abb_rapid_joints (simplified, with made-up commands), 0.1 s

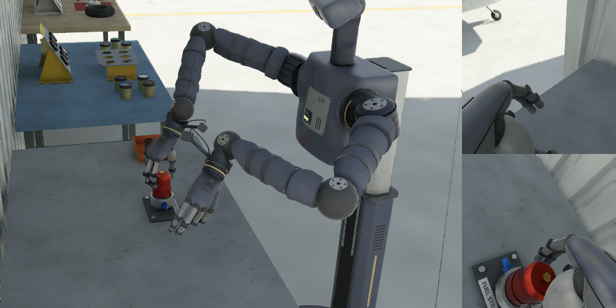R joints 111 44 -134 111 57 -31 59, 539 -160 105, 0 0 -100, 87 49 0, 63, tips 15 8 124, 24 85 125, 7 85 125, -10 40 66, -22 39 59. L joints 72 43 -74 110 32 -98 131, 608 213 185, 44 -22 -87, -45 -90 -1, 61, tips 15 -9 124, 24 -85 125, 7 -85 125, -10 -41 66, -21 -39 60. Torso joints 746. Base. Camera 1007 1441 962, -36 -83 -42, -92 38 4
T_ROB_R: MoveAbsJ [110.9,44.0,-133.6,111.4,57.1,-30.8,59.1], v10, fine, tool0;
T_ROB_R: g_MoveTo 62.6;
T_ROB_R: Set_thumb [14.7,7.7,124.2];
T_ROB_R: Set_index [23.9,85.3,125.4];
T_ROB_R: Set_middle [6.6,85.3,125.3];
T_ROB_R: Set_ring [-9.7,40.2,65.7];
T_ROB_R: Set_little [-21.5,39.2,59.5];
T_ROB_L: MoveAbsJ [71.7,43.1,-74.3,110.0,31.8,-98.5,131.1], v10, fine, tool0;
T_ROB_L: g_MoveTo 61.1;
T_ROB_L: Set_thumb [14.6,-9.0,124.2];
T_ROB_L: Set_index [23.7,-85.0,125.3];
T_ROB_L: Set_middle [6.5,-85.0,125.0];
T_ROB_L: Set_ring [-9.8,-40.5,66.0];
T_ROB_L: Set_little [-21.4,-38.8,59.6];
Set_torso [745.9];
Set_base [0.0,0.0,0.0];

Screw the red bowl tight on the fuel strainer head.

T_ROB_R: MoveAbsJ [114.1,42.5,-138.6,109.0,67.8,-22.2,43.7], v200, fine, tool0;
T_ROB_R: g_MoveTo 63.0;
T_ROB_R: Set_thumb [14.6,7.8,124.2];
T_ROB_R: Set_index [23.9,86.2,125.3];
T_ROB_R: Set_ring [-9.7,39.9,65.7];
T_ROB_R: Set_little [-20.8,39.3,59.0];
T_ROB_L: MoveAbsJ [71.7,43.1,-74.3,110.1,31.8,-98.6,131.2], v10, fine, tool0;
T_ROB_L: Set_thumb [14.6,-9.4,124.1];
T_ROB_L: Set_middle [6.5,-85.2,125.0];
T_ROB_L: Set_ring [-9.8,-40.6,66.2];
T_ROB_L: Set_little [-21.2,-38.8,59.7];
